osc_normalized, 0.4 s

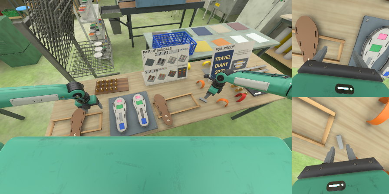R 554 -483 870, -1 1 -100, 78 -63 -1, 38. L 424 357 902, 0 0 -100, 23 -97 0, 86. Base. Head 0 57. Camera 125 -1 1508, 55 0 -84, 0 -100 0

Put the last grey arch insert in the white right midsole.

[0.002, -0.018, -0.086, -0.001, -0.003, 0.005, 0.31, 0.000, 0.000, 0.000, 0.000, 0.000, 0.000, -0.57, 0.000, 0.000, 0.000, 0.000, 0.000]
